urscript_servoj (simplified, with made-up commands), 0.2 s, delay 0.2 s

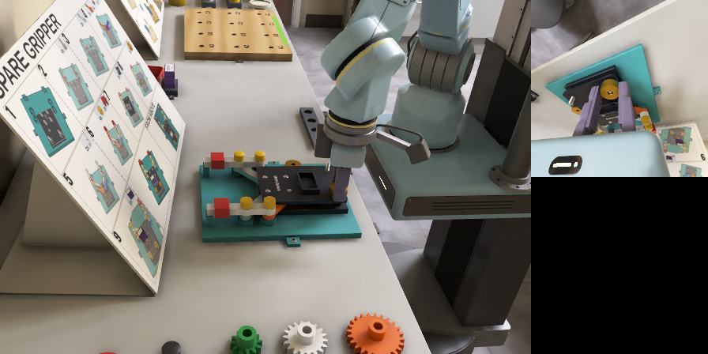R joints -53 31 1 96 -17 63 47, 373 420 902, 0 0 -100, 18 98 0, 25. Torso joints 416. Camera 583 1030 1337, -14 -82 -55, -99 12 7
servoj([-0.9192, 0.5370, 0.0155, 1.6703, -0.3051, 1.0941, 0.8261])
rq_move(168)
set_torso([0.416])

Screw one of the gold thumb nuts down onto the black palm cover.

servoj([-1.0500, 0.5426, -0.2041, 1.6786, -0.1549, 1.0924, 1.5421])
rq_move(202)
